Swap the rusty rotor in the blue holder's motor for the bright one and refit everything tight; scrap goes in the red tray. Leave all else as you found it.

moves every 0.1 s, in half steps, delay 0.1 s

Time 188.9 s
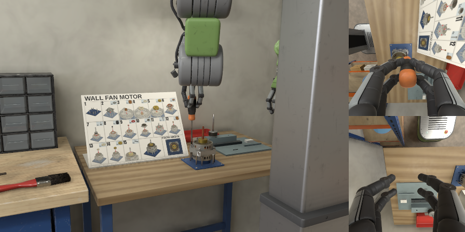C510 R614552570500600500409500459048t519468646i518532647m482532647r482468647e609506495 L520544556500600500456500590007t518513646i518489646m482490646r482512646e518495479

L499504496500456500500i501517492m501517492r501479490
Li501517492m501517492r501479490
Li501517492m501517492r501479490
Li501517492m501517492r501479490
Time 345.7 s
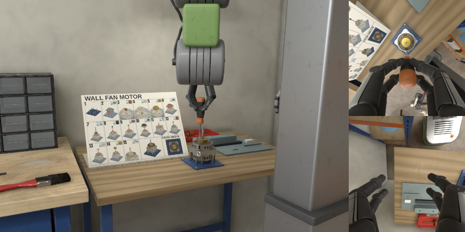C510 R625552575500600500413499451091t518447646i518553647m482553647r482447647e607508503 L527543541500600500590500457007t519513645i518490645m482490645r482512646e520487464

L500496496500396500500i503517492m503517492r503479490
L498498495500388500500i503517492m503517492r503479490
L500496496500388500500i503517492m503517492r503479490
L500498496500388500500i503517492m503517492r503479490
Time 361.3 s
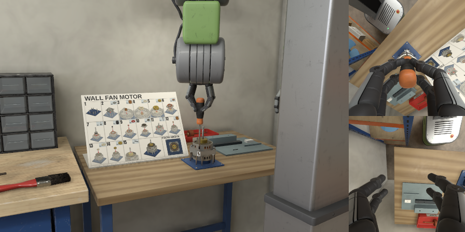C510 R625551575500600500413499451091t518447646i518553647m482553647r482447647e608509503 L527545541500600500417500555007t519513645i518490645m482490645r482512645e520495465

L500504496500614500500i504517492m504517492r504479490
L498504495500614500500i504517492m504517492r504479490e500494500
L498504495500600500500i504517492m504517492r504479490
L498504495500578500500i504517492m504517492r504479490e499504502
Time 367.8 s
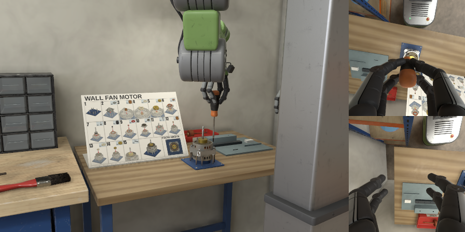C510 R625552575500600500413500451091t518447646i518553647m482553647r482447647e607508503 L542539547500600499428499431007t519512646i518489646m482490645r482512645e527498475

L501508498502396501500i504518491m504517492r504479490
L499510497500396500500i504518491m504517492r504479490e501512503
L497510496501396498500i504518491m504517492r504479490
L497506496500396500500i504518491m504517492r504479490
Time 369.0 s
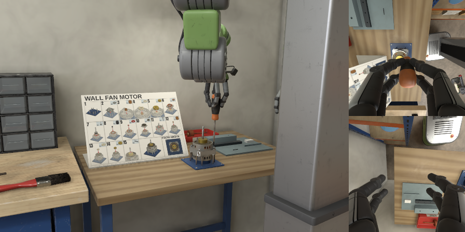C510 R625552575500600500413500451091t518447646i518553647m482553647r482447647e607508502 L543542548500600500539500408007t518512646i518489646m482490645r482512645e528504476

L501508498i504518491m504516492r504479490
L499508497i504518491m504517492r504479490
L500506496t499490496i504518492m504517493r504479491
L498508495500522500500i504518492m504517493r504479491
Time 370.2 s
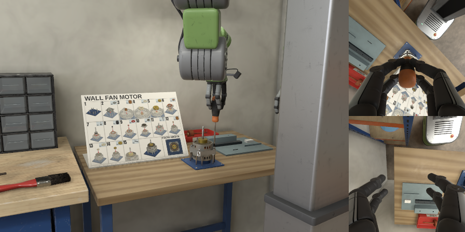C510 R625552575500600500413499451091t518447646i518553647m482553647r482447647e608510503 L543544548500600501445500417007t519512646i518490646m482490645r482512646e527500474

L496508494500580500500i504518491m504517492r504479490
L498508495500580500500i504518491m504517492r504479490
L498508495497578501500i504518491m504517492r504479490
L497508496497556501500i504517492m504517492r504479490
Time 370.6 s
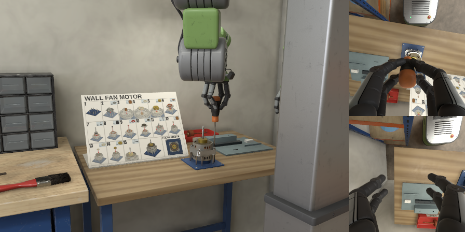C510 R625552575500600500413499451091t518447646i518553647m482553647r482447647e608510503 L543544547500600501408500461007t519512646i518490645m482490645r482512646e527498473

L497506496500526500500i504517492m504517492r504479490
Li504517492m504516492r504479490
Li504517492m504516492r504479490
L498506495500502500500i504517492m504516492r504479490
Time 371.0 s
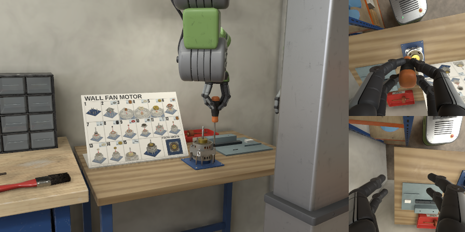C510 R625552575500600500413499451091t518447646i518553647m482553647r482447647e608510503 L542544548500600500402500478007t519512646i518490646m482490645r482512646e527497473

L498506495500532500500i504517492m504516493r504479490
L498506495500576500500i504517492m504516493r504479490
Re501502503 L498508495500604500500i504517492m504516493r504479490e499478497
L498508495500614500500i504517492m504517492r504479490
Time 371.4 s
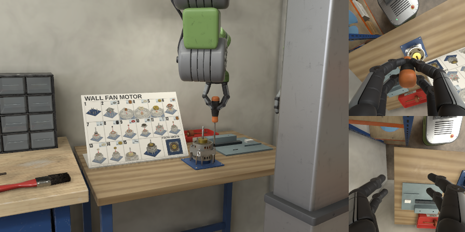C510 R625552575500600500413499451091t518447646i518553647m482553647r482447647e608510503 L542544547500600501403500524007t519512646i518490645m482490645r482512646e527495472

L496508495499614502500i504517492m504517492r504479490
L496508495499614502500i504517492m504517492r504479490
L497508496500614500500i504517492m504516493r504479490e499498502
L497508496500614500500i504517492m504516493r504479490e501508503
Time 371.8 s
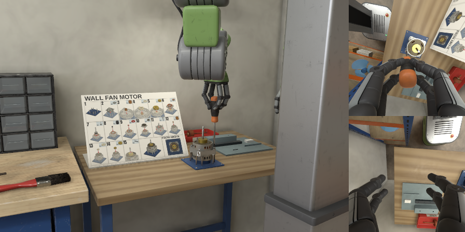C510 R625552575500600500413500451091t518447646i518553647m482553647r482447647e608510503 L542544548500600501453500588007t519512646i518490645m482490645r482512646e527491472

L497508496500614500500i504517492m504516493r504479490e500506504
L499508497500614500500i504517492m504516493r504479490e500504504
L499508497499612502500i504517492m504516493r504479490e500504504
L500508496499612502500i504517492m504516493r504479490e501502503
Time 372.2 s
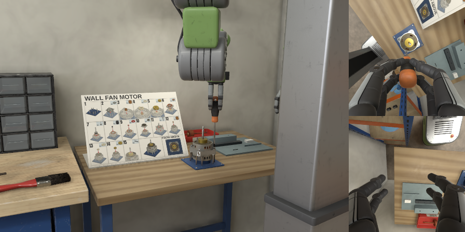C510 R625552575500600500413500451091t518447646i518553647m482553647r482447647e608510503 L542544548500600501533499594007t519512646i518490645m482490645r482512646e527492472

L500508496500614500500i504517492m504516493r504479490e501504503
L500508496500614500500i504517492m504516493r504479490e501504503
L497508496500614500500i504517492m504516493r504479490e501504503
L498508495500614500500i504517492m504516493r504479490e501504503
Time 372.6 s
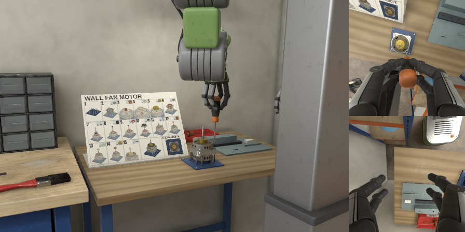C510 R625552575500600500413500451091t518447646i518553647m482553647r482447647e608510503 L542544548500600500592500539007t519512646i518490646m482490645r482512646e527492473

L498508495500614500500i504517492m504516493r504479490e502504501
L500508496499612502500i504517492m504516493r504479491e502504501
L500508496499596502500i504517492m504516493r504479491e502504501
L500506496500572500500i504517492m504516493r504479491
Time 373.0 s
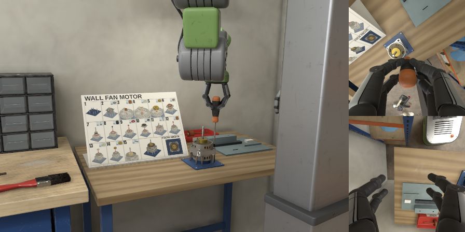C510 R625552575500600500413500451091t518447646i518553647m482553647r482447647e608510503 L543544548500600500593500463007t519512646i518489646m482490645r482512646e527492473

L498500495500542500500i504517492m504516493r504479490
L497492496i504517492m504516493r504479490
L497488496500472500500i504517492m504516493r504479490
L499490497500424500500i504517491m504517492r504479490
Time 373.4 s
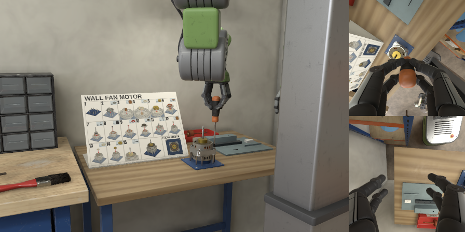C510 R625552575500600500413499451091t518447646i518553647m482553647r482447647e608510503 L542543548500600500589500454007t519512646i518489646m482490646r482512646e527491473

L498496495500396500500i504518491m504517492r504479490
L497496496500388500500i504518491m504517492r504479490e500514504
L497498496500388500500i504517492m504517493r504479490
L497498496500388500500i504517492m504516493r504479490
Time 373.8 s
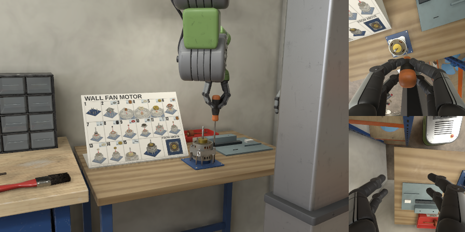C510 R625552575500600500413499451091t518447646i518553647m482553647r482447647e608510503 L542543548500600500595500531007t519512646i518489646m482490646r482512646e527494473

L497498496502388501500i504517492m504517492r504479490
L497500496500388500500i504518492m504517492r504479490
L500498496500388500500i504518492m504517492r504479490
L498498495500388500500i504518492m504517492r504479490
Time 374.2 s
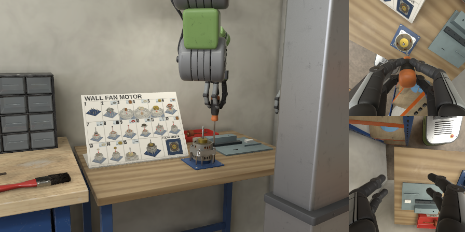C510 R625552575500600500413499451091t518447646i518553647m482553647r482447647e608510503 L542543548500600500541500591007t519512646i518489646m482490646r482512646e527499474

L499498493500388500500i504518492m504517492r504479490
L498498495500388500500i504518491m504517492r504479490
L500498496499388502500i504518491m504517492r504479490
L500498496500388500500i504518491m504517492r504479490e502506505
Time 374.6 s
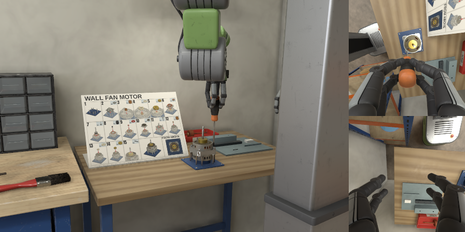C510 R625552575500600500413500451091t518447646i518553647m482553647r482447647e608510503 L542543547500600500460500592007t519512646i518489646m482490646r482512646e527503475

L502498496500390500500i504518492m504517492r504479490e499498502
L500500496500388500500i504518492m504517492r504479490e499496502
L501498494500388500500i504518492m504517492r504479490e501498503
L501498494500388500500i504518491m504517492r504479490e500500504
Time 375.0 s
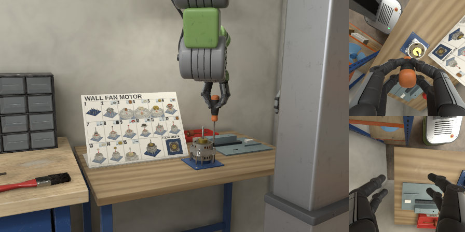C510 R625552575500600500413499451091t518447646i518553647m482553647r482447647e608510503 L542543547500600500405500533007t519512646i518489646m482490646r482512646e527503475

L502498496500388500500i504518491m504517492r504479490e501500503
L501498498500388500500i504518491m504517492r504479490e501498503
L501498498500388500500i504518492m504517492r504479490e501498503
L499498497500388500500i504518492m504517492r504479490e501500503
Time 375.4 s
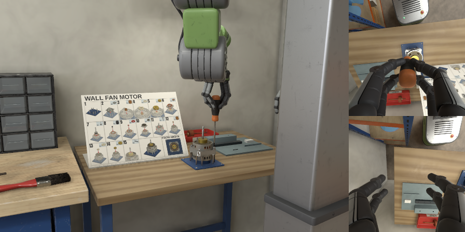C510 R625552575500600500413499451091t518447646i518553647m482553647r482447647e608510503 L543543547500600500412500452007t519512646i518489646m482490646r482512646e528503475

L500500496500398500500i504518492m504517492r504479490
L499502497500414500500i504518491m504517492r504479490e501506503
L501506498500444500500i504518491m504517492r504479490
L499512497i504518491m504517492r504479490
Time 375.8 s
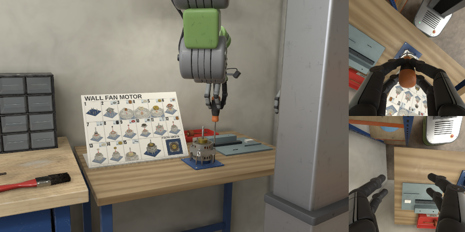C510 R625552575500600500413499451091t518447646i518553647m482553647r482447647e608510503 L543544548500600500456500410007t519512646i518489646m482490646r482512646e528504475

L498514495500516500500i504517492m504517492r504479490
L498512495500550500500i504517492m504517492r504480490
L498512495500550500500i504517492m504517492r504480490
Li504517492m504517492r504480490
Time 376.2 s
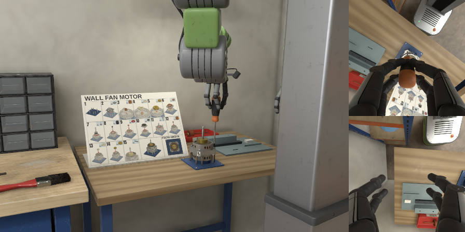C510 R625552575500600500413500451091t518447646i518553647m482553647r482447647e608510503 L543544547500600501437500422007t519512646i518489645m482490645r482512645e528504475

L498512495498508499500i504518492m504517493r504480491
Li504518492m504517492r504480491
Li504518492m504517492r504480491
Li504518492m504517492r504480491
L496504494i504518492m504517492r504480491
L498492495i504518492m504517492r504480491
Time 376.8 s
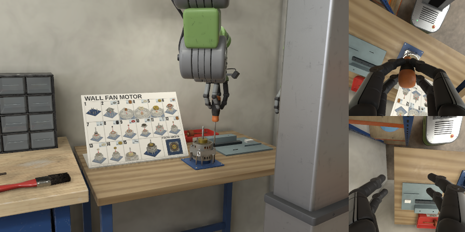C510 R625552575500600500413500451091t518447646i518553647m482553647r482447647e608510503 L543544547500600500435500424007t519512645i518489646m482490645r482512645e528503475

L497488496500494500500i504518491m504517492r504480490
L499490497502484501500i504518491m504517492r504479490
L500496496500454500500i504518491m504516492r504479490e499496502
L500498496500418500500i504517491m504516492r504479490
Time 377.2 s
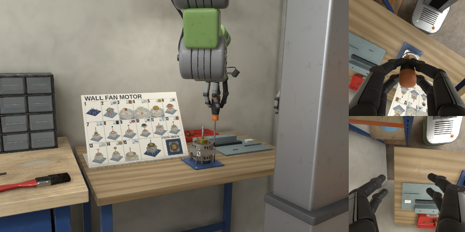C510 R625552575500600500413499451091t518447646i518553647m482553647r482447647e608510503 L543542548500600500443500418007t519512646i518489646m482490645r482512646e528503475

L499496497500428500500i504517491m504517492r504479490
L499498497500466500500i504517491m504517492r504479490
Li504517492m504516492r504479490e499492497
Li504517492m504516492r504479490
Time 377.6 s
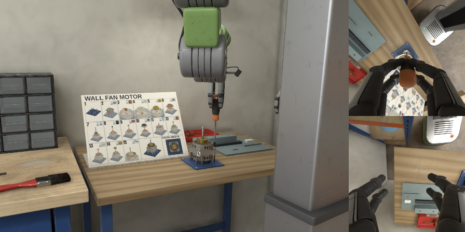C510 R625552575500600500413499451091t518447646i518553647m482553647r482447647e608510503 L543542547500600500479500402007t519512646i518489645m482490645r482512646e528503475

Li504517492m504516492r504479490
Li504517492m504517492r504479490
Li504517492m504517492r504479490
L500496496i504517492m504516492r504479490
L500494496i504517492m504516492r504479490
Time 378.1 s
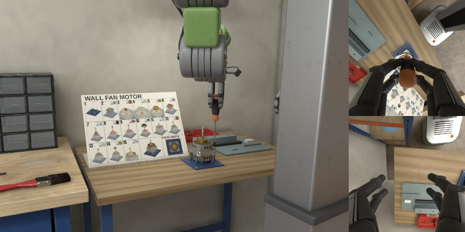C510 R625552575500600500413499451091t518447646i518553647m482553647r482447647e608510503 L543542547500600500479500402007t519512646i518489645m482490645r482512646e528503475

Li504517492m504516492r504479490
Li504517492m504516492r504479490
L499498497i504517492m504516492r504479490
Li504517492m504516492r504479490
Li504517492m504516492r504479490
L500504496i504517492m504516492r504479490
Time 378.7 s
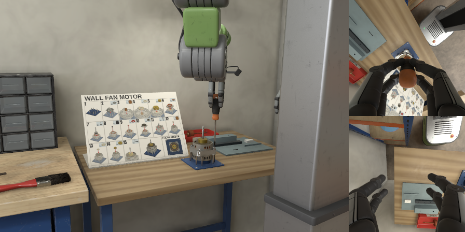C510 R625552575500600500413499451091t518447646i518553647m482553647r482447647e608510503 L543542547500600500479500402007t519512646i518489645m482490645r482512646e528503475

L500508496i504517492m504516492r504479490
L500508496i504517492m504516492r504479490
L499506497i504517492m504516492r504479490
L499508497i504517492m504516492r504479490
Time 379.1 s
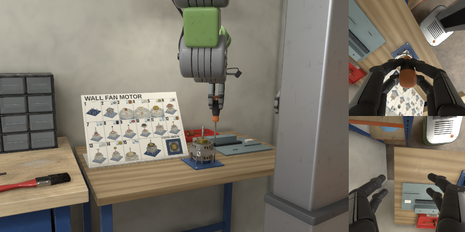C510 R625552575500600500413499451091t518447646i518553647m482553647r482447647e608510503 L543544547500600500479500402007t519512646i518489645m482490645r482512646e528504475

L500510496500504500500i504517492m504516492r504479490
L498510495500520500500i504517492m504516492r504480490
L498510495500536500500i504517492m504516493r504480490
L498510495500544500500i504517492m504516493r504480490
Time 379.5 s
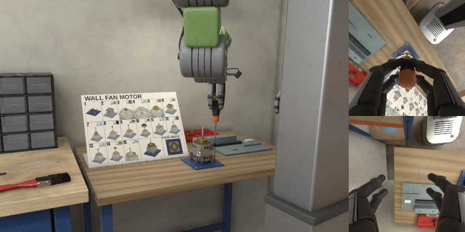C510 R625552575500600500413500451091t518447646i518553647m482553647r482447647e608510503 L543544547500600500466501406007t519512646i518489645m482490645r482512645e528504475

L498508495500546500500i504517492m504516493r504480491
L496508494499546502500i504517492m504516493r504480491
L496510494499540502500i504517493m504517493r504480491
L498510495498524499500i504517493m504517493r504480491
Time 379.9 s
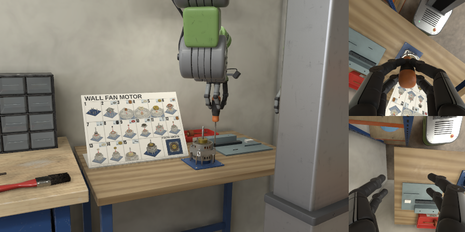C510 R625552575500600500413499451091t518447646i518553647m482553647r482447647e608510503 L543544547500600501438500421007t519512645i518489645m482490645r482512645e528503474

L498508495498510499500i504517493m504517493r504480491
Li504517492m504517493r504480491
Li504518492m504517493r504480491
L498506495i504518492m504517493r504480491
L498496495i504517492m504517493r504480491
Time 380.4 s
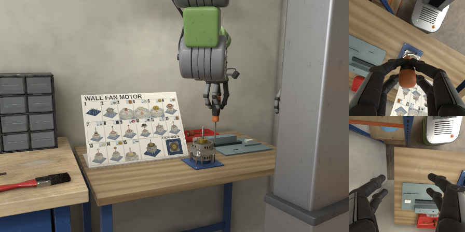C510 R625552575500600500413499451091t518447646i518553647m482553647r482447647e608510503 L543544547500600500435500424007t519512646i518489645m482490645r482512645e528502474

L498486495500498500500i504517492m504517493r504480491
L499486497500490500500i504517492m504517492r504480490
L500492496500472500500i504517492m504517492r504479490
L500496496500438500500i504517492m504517492r504480490e502502505
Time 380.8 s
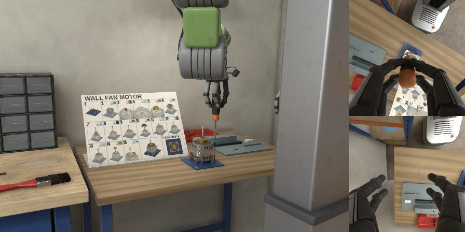C510 R625552575500600500413499451091t518447646i518553647m482553647r482447647e608510503 L543542547500600500439500420007t519512646i518489646m482490646r482512646e528502475

L501498498500416500500i504517492m504517492r504480490e502502505
L501498498500442500500i504517492m504517492r504480490
L499498497500478500500i504517492m504517492r504480490
Li504517492m504517492r504480490
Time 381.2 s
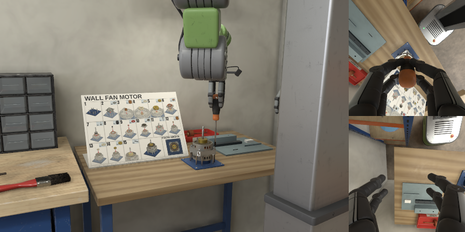C510 R625552575500600500413499451091t518447646i518553647m482553647r482447647e608510503 L543542547500600500479500402007t519512646i518489646m482490646r482512646e528502475

Li504517492m504517492r504480490
Li504517492m504517492r504480490
L499504497i504517492m504517492r504480490
L498508499i504517492m504517492r504480490
L498508499i504517492m504517492r504480490
